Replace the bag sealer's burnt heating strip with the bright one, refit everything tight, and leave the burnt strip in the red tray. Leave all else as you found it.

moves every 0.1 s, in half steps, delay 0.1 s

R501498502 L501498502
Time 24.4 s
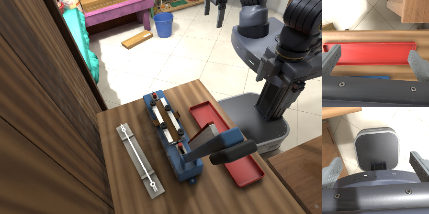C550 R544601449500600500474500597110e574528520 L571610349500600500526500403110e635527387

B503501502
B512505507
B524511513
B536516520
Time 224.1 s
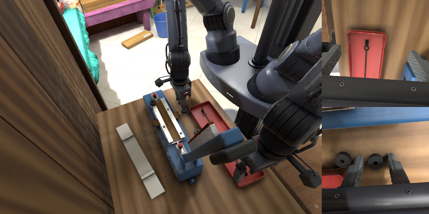C550 R506665393500600499464501593039e505542438 L552636301500600500406500465110e604530337

hold
hold
R501498502
hold
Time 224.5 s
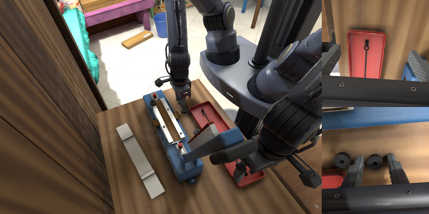C550 R506665393500600499464501593031e505542438 L552636301500600500406500465110e604530337

hold
hold
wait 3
R501480502
R501458502
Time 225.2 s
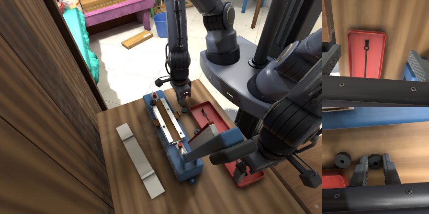C550 R506665393500600499464501593022e505542438 L552636301500600500406500465110e604530337

R501442502500494500500
R501434502500482500500
R501430502500452500500
R500430500500420500500
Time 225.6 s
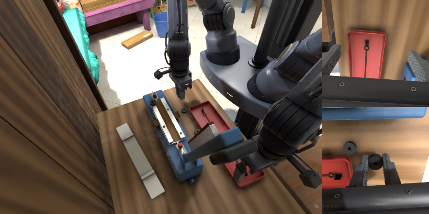C550 R506654393500600499458501591022e508537446 L552636301500600500406500465110e604530337

R499434490500400500500
R500444476500392500500
R498456459500386500500
R498472446500386500500
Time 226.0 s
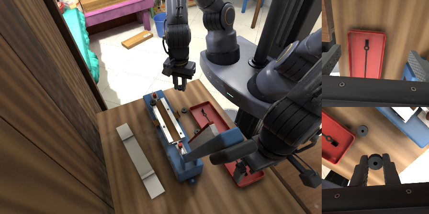C550 R506639389500600499406501533022e507536455 L552636301500600500406500465110e604530337

R498488438500388500500e457540460
R499496435500388500500e456548453
R499500435498388501500e462550451
R497500436498388501500
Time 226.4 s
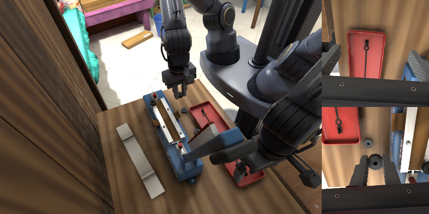C550 R505636375501600501413501451022e499544447 L552636301500600500406500465110e604530337

R499498435498386501500
R499498435500386500500
R497500433500386500500
R497500436497388500500
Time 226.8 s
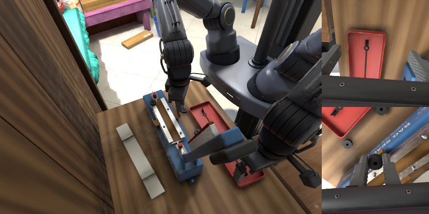C550 R504636361500600501480501402022e493554436 L552636301500600500406500465110e604530337

R499500435497386500500
R497500436498386501500e498554443
R498504440500396500500
R498508449500408500500
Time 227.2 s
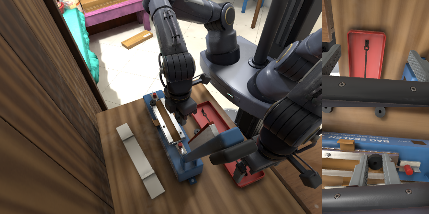C550 R503637346500600501559501419022e492565424 L552636301500600500406500465110e604530337

R501516467497438500500
R501520489497470500500
R500512500
hold
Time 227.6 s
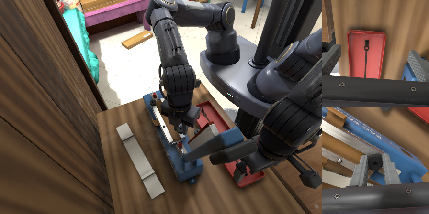C550 R503640340500600500585500447022e493572417 L552636301500600500406500465110e604530337

hold
R500500503
R500504503
R501506504
R501506504
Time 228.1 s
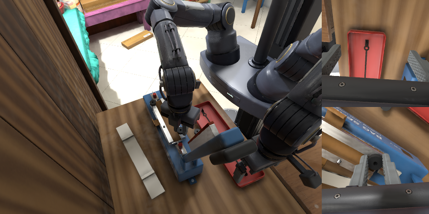C550 R503641340500600500585500447022e493573417 L552636301500600500406500465110e604530337

R500506503
R500508503500506500500
R500504503500542500500
R500500503500582500500e506492498
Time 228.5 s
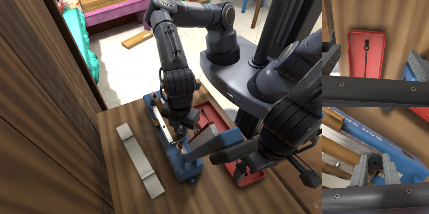C550 R503643340500600500582500443022e493573417 L552636301500600500406500465110e604530337

R500500503501600502500
R500500503501604502500
R500500503500602500500
R500502503500602500500e509490495
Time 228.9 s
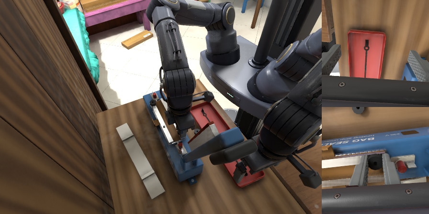C550 R503643340500600500532500405022e495570417 L552636301500600500406500465110e604530337

R500502503501602502500
R500502503501604502500
R500502503500602500500
R500502503500602500500e512488495
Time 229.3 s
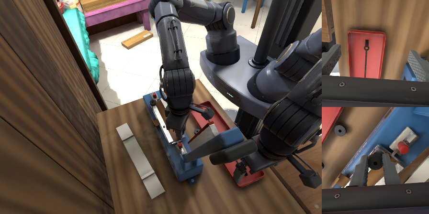C550 R503643340501600500448500415022e497566416 L552636301500600500406500465110e604530337

R500502503501600502500
R501502504500604500500
R501502504500604500500
R501502504502600499500
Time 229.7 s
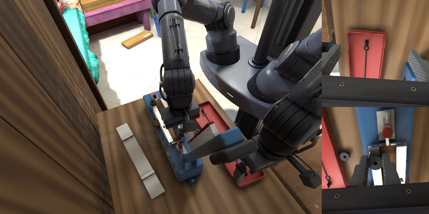C550 R503643340500600499406500466022e500563416 L552636301500600500406500465110e604530337

R501502504502602499500e513492494
R501502504502604499500
R501502504500602500500
R501502504500604500500
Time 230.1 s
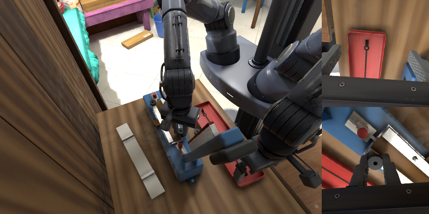C550 R503643340500600499413500549022e504559415 L552636301500600500406500465110e604530337

R501502504502604499500
R503502503500600500500
R503502503500602500500e519492491
R503502503500602500500
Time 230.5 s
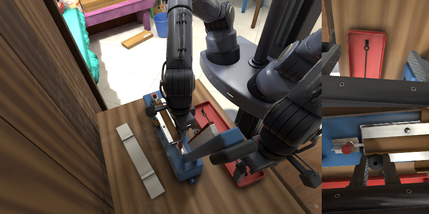C550 R503643340500600499463501593022e510556413 L552636301500600500406500465110e604530337

R503502503500602500500
R503502503500602500500
R503502503500604500500
R503502503500594500500
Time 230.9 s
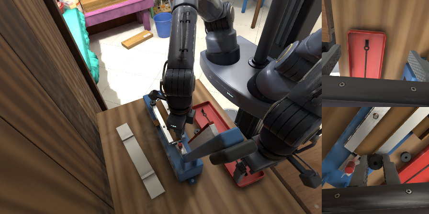C550 R503643340499600500547501588022e515553411 L552636301500600500406500465110e604530337

R501502502500560500500
R501502502500520500500
hold
hold
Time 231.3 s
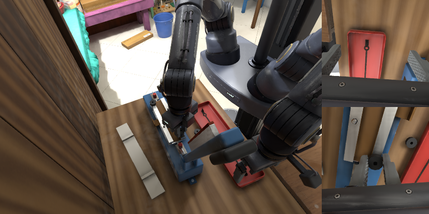C550 R503643340499600500575501566022e518552410 L552636301500600500406500465110e604530337

R500498503500500500500
hold
hold
hold
R500498503500500500500
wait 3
R501500502500502500511
R501502502500496500500
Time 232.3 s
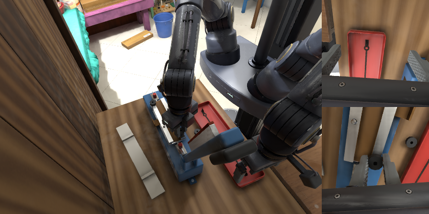C550 R503643340499600500576501565022e518552410 L552636301500600500406500465110e604530337

R501502502500456500500
R501502502500412500500
R501502502500390500500
R503498503500388500500
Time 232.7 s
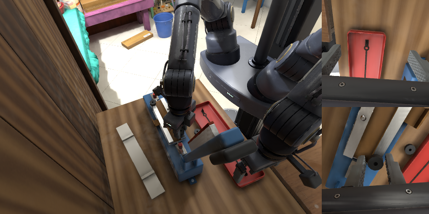C550 R503643340499600500552500585033e516553411 L552636301500600500406500465110e604530337

R503496503500390500500
R503498503500390500500e468518509
R500498503500390500500
R500498503500390500500
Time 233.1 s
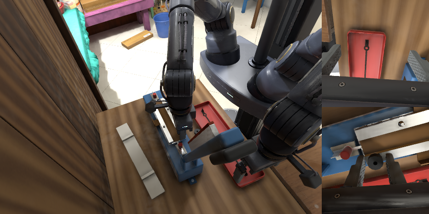C550 R503643340500600500472500596033e510555413 L552636301500600500406500465110e604530337

R501498502500392500500
R503500503500388500500
R501500504502390499500
R501498502500388500500
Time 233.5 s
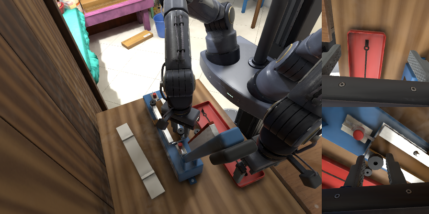C550 R503643340500600500410500544033e505559414 L552636301500600500406500465110e604530337

R500498503499390498500e476522506
R501498504500388500500
R500498503500388500500
R501498502500390500500
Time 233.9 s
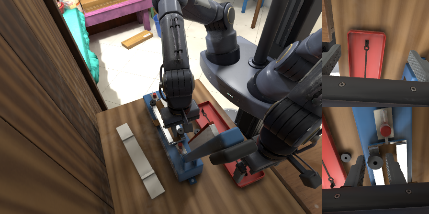C550 R503643340501600500404501472033e500563416 L552636301500600500406500465110e604530337

R501498502500390500500e480524502
R501498502500388500500
R500498503500388500500
R501500504500390500500
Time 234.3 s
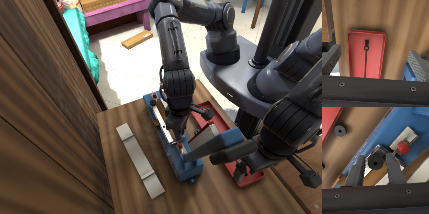C550 R503643340500600501456501410033e497567416 L552636301500600500406500465110e604530337

R501500504499388498500
R500498503499390498500e486522502
R501498502500390500500
R501498502500398500479
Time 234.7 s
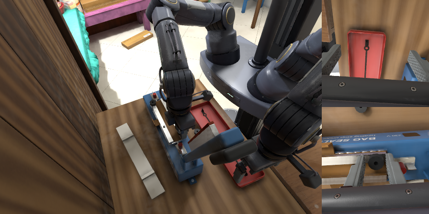C550 R503643340500600501547500412033e494571417 L552636301500600500406500465110e604530337

R501498502500432500500
R500498503498478501500
R500498503498538501500e500500500
R500498503500586500500
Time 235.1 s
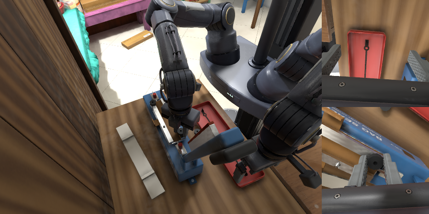C550 R503643340500600501583501445024e493573417 L552636301500600500406500465110e604530337

R500498503500608500500
R500498503500610500500
R501498504500612500500e509486498
R500498503500610500500
